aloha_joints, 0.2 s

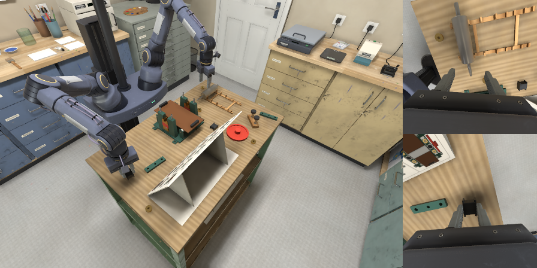R joints 42 45 47 73 -53 77 24, 541 -383 60, 0 1 -100, -26 -97 -1, 28. L joints -9 16 -10 102 -19 63 82, 428 262 129, 0 0 -100, 96 -27 0, 66. Torso joints 482. Base. Camera 1024 -538 777, -40 54 -74, 78 63 4
[-0.151, 0.274, -0.180, 1.783, -0.336, 1.105, 1.430, 0.60, 0.733, 0.787, 0.818, 1.280, -0.919, 1.346, 0.426, 0.26, 0.482, 0.000, 0.000, 0.000]

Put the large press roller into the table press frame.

[-0.117, 0.266, -0.240, 1.793, -0.328, 1.074, 1.559, 0.60, 0.733, 0.786, 0.819, 1.279, -0.919, 1.347, 0.425, 0.17, 0.482, 0.000, 0.000, 0.000]
